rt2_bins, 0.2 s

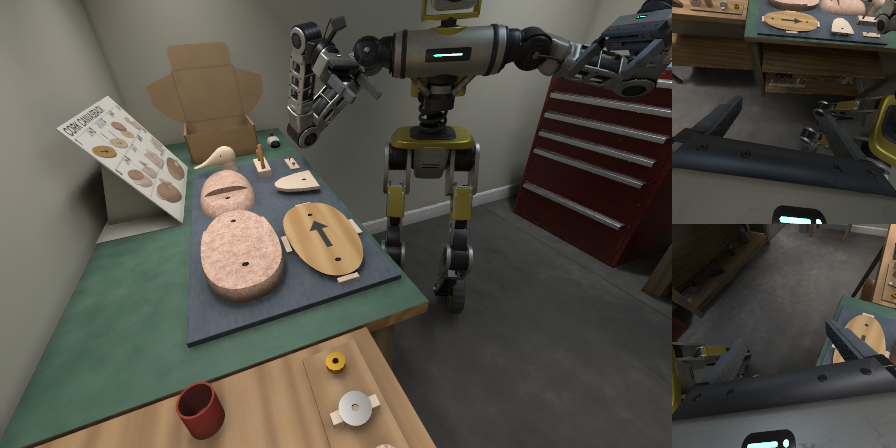R 339 -205 1061, 39 72 -58, 91 -40 11, 110. L 310 281 1092, 33 -67 -67, -92 -38 -8, 110. Base. Camera 1105 -119 1197, -82 -19 -54, -19 98 -6

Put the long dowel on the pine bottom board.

0 128 128 128 128 128 128 0 129 127 128 128 128 128 0 130 128 129
